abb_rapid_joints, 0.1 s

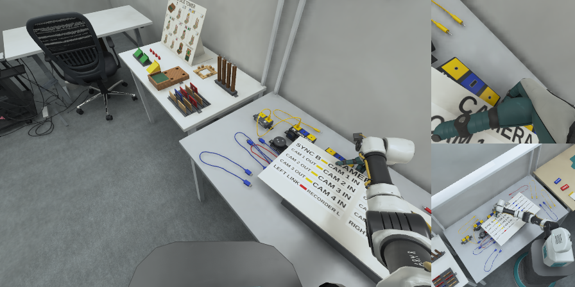R joints 27 36 52 22 -67 28, 451 -586 820, -20 21 -96, 65 -70 -29, 51, tips 92 -25 86, 20 40 114, 5 43 114, -9 38 58, -21 37 54. Torso joints 412. Base. Head -1 51. Camera 71 -7 1509, 62 0 -78, -1 -100 0
MoveAbsJ [27.3,36.4,51.9,22.4,-66.9,28.0], vmax, fine, tool0;
g_MoveTo 51.1;
Set_thumb [91.5,-24.7,85.5];
Set_index [19.8,39.8,114.2];
Set_middle [4.8,43.1,114.1];
Set_ring [-9.3,38.1,58.3];
Set_little [-21.0,37.4,54.4];
Set_torso [412.5];
Set_base [0.0,0.0,0.0];
Set_head [-0.5,51.2];

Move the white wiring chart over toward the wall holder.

MoveAbsJ [25.0,36.8,55.2,23.0,-68.0,29.6], vmax, fine, tool0;
g_MoveTo 51.0;
Set_thumb [91.4,-24.8,85.9];
Set_index [20.4,40.0,114.2];
Set_middle [4.8,42.9,114.4];
Set_ring [-9.4,37.6,58.8];
Set_little [-20.6,37.4,54.3];
